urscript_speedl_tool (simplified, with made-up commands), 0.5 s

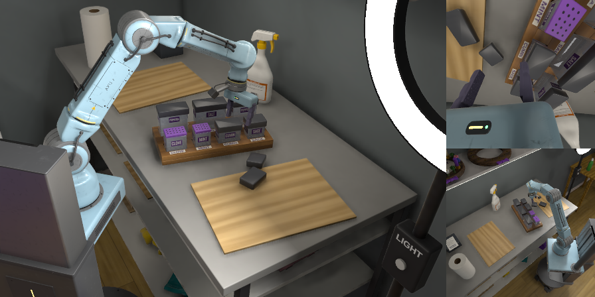R 47 767 1245, -14 98 -12, -80 -4 61, 67. Base. Camera 936, 2 59 81, 100 -3 0

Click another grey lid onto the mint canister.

speedl(in_tool([-0.040, -0.125, 0.150, 0.24, -0.17, -0.52]), a=5)
rq_move(19)
set_base([0.000, 0.000, 0.000])
